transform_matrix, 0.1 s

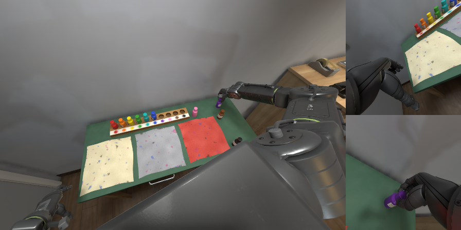R 463 -582 874, 0 0 -100, 89 -45 0, 16, tips 12 25 105, 21 53 106, 5 54 105, -8 34 50, -18 33 45. L 300 301 938, 0 0 -100, -100 0 0, 81, tips 13 10 103, 18 -89 104, 3 -90 105, -11 -90 102, -24 -88 86. Base. Head -28 55. Camera 115 -35 1501, 51 -27 -82, -47 -88 0
right matrix: 0.452 0.892 -0.004 0.463 0.892 -0.452 0.000 -0.582 -0.002 -0.004 -1.000 0.874; gripper: 0.016; thumb: 0.012 0.025 0.105; index: 0.021 0.053 0.106; middle: 0.005 0.054 0.105; ring: -0.008 0.034 0.050; little: -0.018 0.033 0.045
left matrix: 0.000 -1.000 -0.001 0.300 -1.000 0.000 -0.001 0.301 0.001 0.001 -1.000 0.938; gripper: 0.081; thumb: 0.013 0.010 0.103; index: 0.018 -0.089 0.104; middle: 0.003 -0.090 0.105; ring: -0.011 -0.090 0.102; little: -0.024 -0.088 0.086
base: 0.000 0.000 0.000
head: -0.490 0.958

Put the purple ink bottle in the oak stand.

right matrix: 0.452 0.892 -0.004 0.464 0.892 -0.452 0.000 -0.582 -0.002 -0.004 -1.000 0.894; gripper: 0.001; thumb: 0.013 0.038 0.101; index: 0.019 0.046 0.104; middle: 0.005 0.049 0.103; ring: -0.008 0.035 0.048; little: -0.018 0.034 0.043
left matrix: 0.000 -1.000 0.000 0.299 -1.000 0.000 -0.002 0.301 0.002 0.000 -1.000 0.938
head: -0.491 0.958
